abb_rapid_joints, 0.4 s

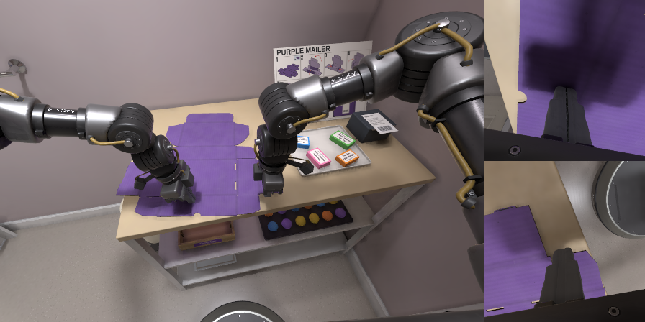R joints 103 13 -114 112 -66 5 100, 452 -102 895, -1 0 -100, -100 4 1, 0. L joints 95 28 -112 111 -56 0 79, 469 129 857, -2 -24 -97, 100 -5 0, 0. Torso joints 715. Base. Head -4 49. Camera 126 -5 1408, 66 -4 -75, -7 -100 0
T_ROB_R: MoveAbsJ [102.8,13.0,-113.7,112.0,-66.3,4.5,99.5], vmax, fine, tool0;
T_ROB_R: g_MoveTo 0.0;
T_ROB_L: MoveAbsJ [94.5,27.6,-112.3,110.9,-56.0,-0.3,78.8], vmax, fine, tool0;
T_ROB_L: g_MoveTo 0.1;
Set_torso [714.6];
Set_base [0.0,0.0,0.0];
Set_head [-3.7,48.6];

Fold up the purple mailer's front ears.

T_ROB_R: MoveAbsJ [97.6,11.8,-115.8,109.1,-64.8,0.0,97.8], vmax, fine, tool0;
T_ROB_L: MoveAbsJ [93.8,27.5,-112.6,110.3,-55.7,-0.5,78.3], vmax, fine, tool0;
T_ROB_L: g_MoveTo 5.0;
